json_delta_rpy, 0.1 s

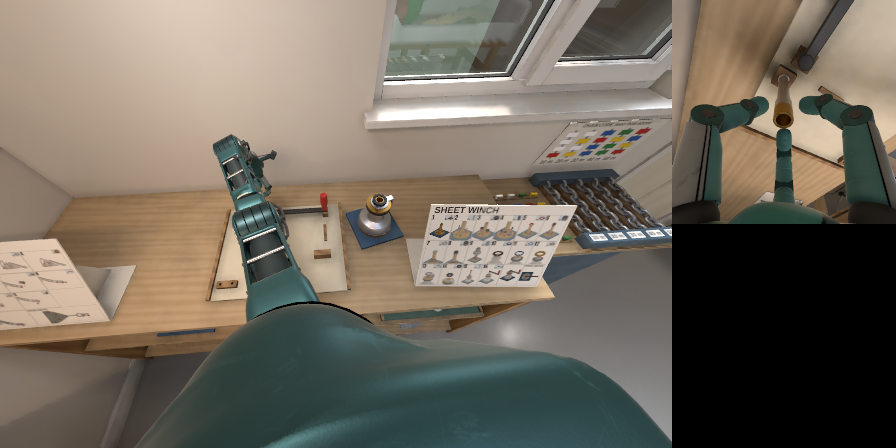R 722 55 159, 0 0 -100, -97 25 0, 38, tips 0 -27 152, 24 14 152, -24 14 152. Base. Camera 97 -24 768, 53 -19 -83, -33 -94 0

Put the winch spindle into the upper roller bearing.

{"arm": {"grip": 0.24, "thumb": {"thumb_x": 0.0, "thumb_y": 2.8, "thumb_z": -0.2}, "index": {"index_x": -2.1, "index_y": -0.7, "index_z": 0.1}, "middle": {"middle_x": 2.1, "middle_y": -0.7, "middle_z": 0.1}}}
